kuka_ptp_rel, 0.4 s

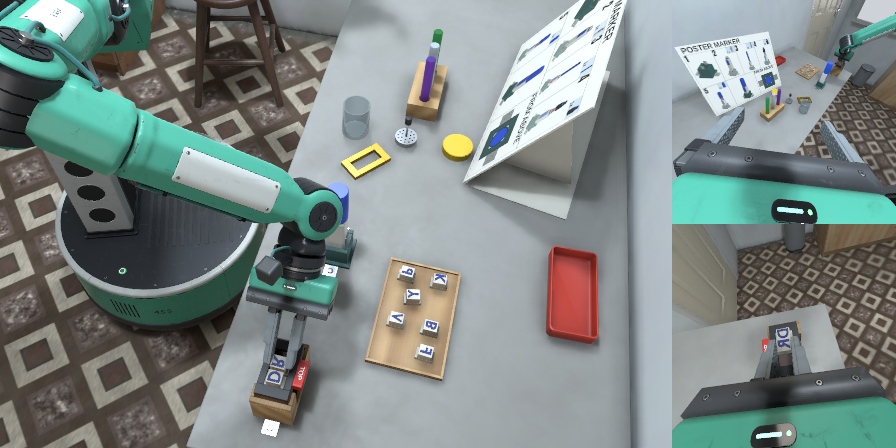R joints -1 118 -34 107 -109 76 132, 333 -759 109, -26 -65 -72, -93 36 0, 20. L joints 63 36 -26 113 -83 78 -12, 550 97 365, 22 -87 -45, -97 -23 -4, 110. Torso joints 547. Base. Camera 362 -1108 931, 7 56 -83, 99 -11 1

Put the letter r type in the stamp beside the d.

R: PTP_REL {A1 -0.53, A2 -0.78, A3 -0.04, A4 -0.24, A5 -0.75, A6 -0.18, A7 0.51}
R: GRIP(8.8)
